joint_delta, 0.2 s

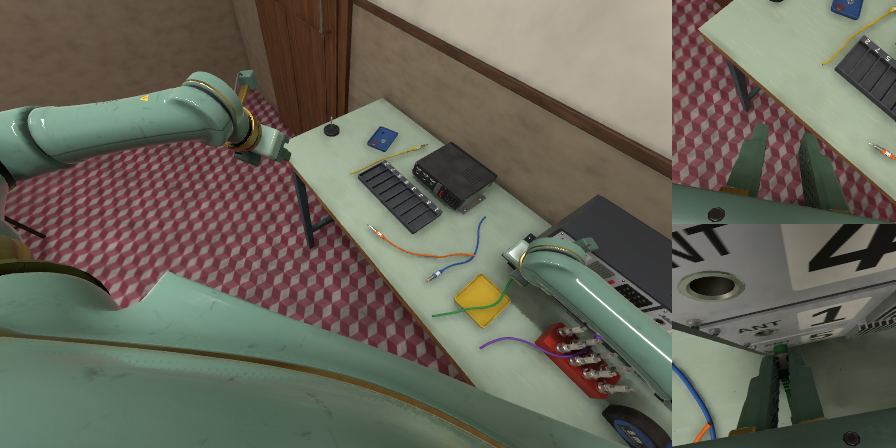R joints 30 46 -54 101 44 -93 113, 468 -330 853, 43 -30 -85, -58 -81 0, 10. L joints 55 68 -61 130 71 -86 81, 453 278 1045, 56 -6 -83, -11 -99 0, 27. Torso joints 410. Base. Camera 104 25 1431, 49 17 -86, 33 -94 0

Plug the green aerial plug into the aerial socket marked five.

R503499501487490510494490 L502495499496502496500500 B500500500
